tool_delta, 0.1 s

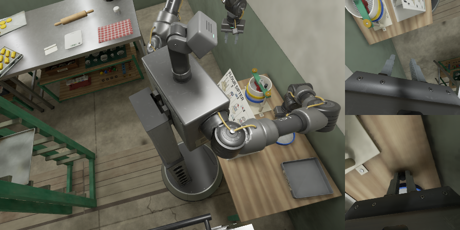R 474 1139 540, 0 100 0, 100 0 -3, 17. L 200 807 872, 0 100 0, -95 0 30, 40. Base. Camera 1154, -13 87 47, 99 15 0

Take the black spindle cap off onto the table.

R499500501500500500519 L500500500 B500500500
